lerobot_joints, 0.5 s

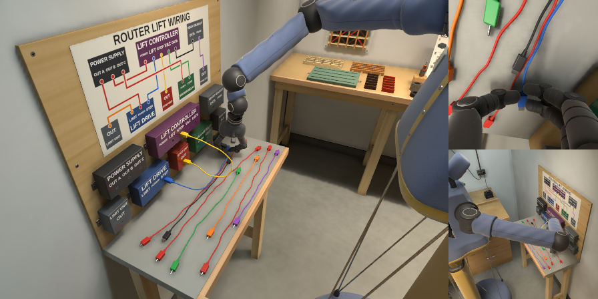R joints 78 41 -107 102 -68 -30 128, 741 -269 26, 22 -15 -97, 91 38 15, 5, tips 0 -16 159, 15 9 161, -15 14 161. Torso joints 867. Base. Camera 335 681 768, 33 -74 -58, -91 -40 0
{"j1.pos": 77.9, "j2.pos": 41.1, "j3.pos": -107.3, "j4.pos": 102.1, "j5.pos": -68.0, "j6.pos": -29.5, "j7.pos": 128.3, "grip.pos": 4, "thumb_x.pos": 0.0, "thumb_y.pos": -16.4, "thumb_z.pos": 159.4, "index_x.pos": 15.2, "index_y.pos": 8.6, "index_z.pos": 161.1, "middle_x.pos": -15.2, "middle_y.pos": 14.4, "middle_z.pos": 160.5, "t1.pos": 867.1, "forward.pos": 0.0, "left.pos": 0.0, "turn_left.pos": 0.0}

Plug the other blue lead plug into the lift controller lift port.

{"j1.pos": 79.3, "j2.pos": 40.9, "j3.pos": -109.2, "j4.pos": 116.0, "j5.pos": -72.1, "j6.pos": -33.7, "j7.pos": 130.3, "grip.pos": 0, "thumb_x.pos": 0.0, "thumb_y.pos": 10.0, "thumb_z.pos": 139.9, "index_x.pos": 15.2, "index_y.pos": -13.7, "index_z.pos": 145.4, "middle_x.pos": -15.2, "middle_y.pos": -8.9, "middle_z.pos": 146.0, "t1.pos": 868.0, "forward.pos": 0.0, "left.pos": 0.0, "turn_left.pos": 0.0}
